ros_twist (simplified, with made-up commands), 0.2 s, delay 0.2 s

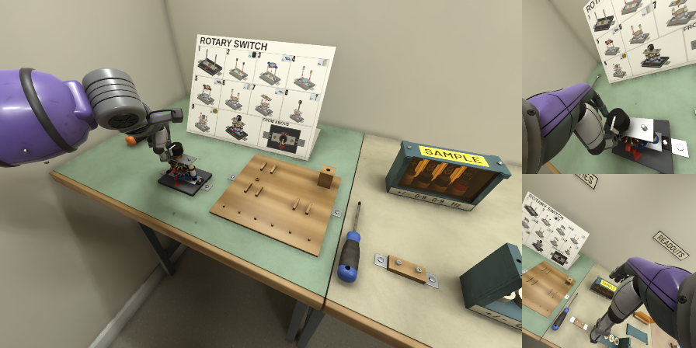R 415 -65 425, 0 0 -100, 100 0 0, 96, tips 15 -12 123, 21 106 124, 4 106 125, -13 107 122. L 481 429 64, 5 4 -100, -79 -61 -6, 6, tips 18 -32 106, 18 -63 108, 6 -44 74, -10 -40 66. Base. Head 25 42. Camera 181 35 394, 67 31 -67, 42 -91 0

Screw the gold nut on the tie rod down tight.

right_twist: {linear: {x: 0.000, y: 0.000, z: 0.000}, angular: {x: 0.00, y: 0.00, z: 0.00}}
right_gripper: {position: 0.096}
right_thumb: {thumb_x: 0.000, thumb_y: 0.000, thumb_z: 0.000}
right_index: {index_x: 0.000, index_y: 0.000, index_z: 0.000}
right_middle: {middle_x: 0.000, middle_y: 0.000, middle_z: 0.000}
right_ring: {ring_x: 0.000, ring_y: 0.000, ring_z: 0.000}
left_twist: {linear: {x: 0.000, y: 0.000, z: 0.000}, angular: {x: 0.00, y: 0.00, z: 0.00}}
left_gripper: {position: 0.000}
left_thumb: {thumb_x: 0.004, thumb_y: -0.003, thumb_z: -0.012}
left_index: {index_x: 0.005, index_y: 0.012, index_z: -0.014}
left_middle: {middle_x: 0.001, middle_y: 0.004, middle_z: -0.005}
left_ring: {ring_x: 0.000, ring_y: 0.000, ring_z: 0.000}
cmd_vel: {linear: {x: 0.000, y: 0.000}, angular: {z: 0.00}}
head: {pan: 0.00, tilt: 0.00}
